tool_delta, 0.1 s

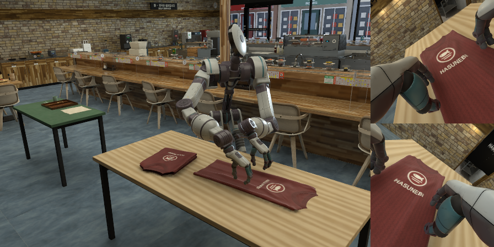R 287 842 1594, -1 100 1, 74 1 -67, 54, tips 21 21 153, 30 95 154, 5 96 155. L 430 841 1758, -1 100 1, -74 -1 68, 54, tips 21 -21 153, 30 -95 155, 6 -96 155. Base. Camera 909, -1 30 95, 100 4 0

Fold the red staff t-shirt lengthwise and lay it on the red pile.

R502503508499500497501t500500500i500500500m500500500 L512501510501500497501t500500500m500500500 B500500500
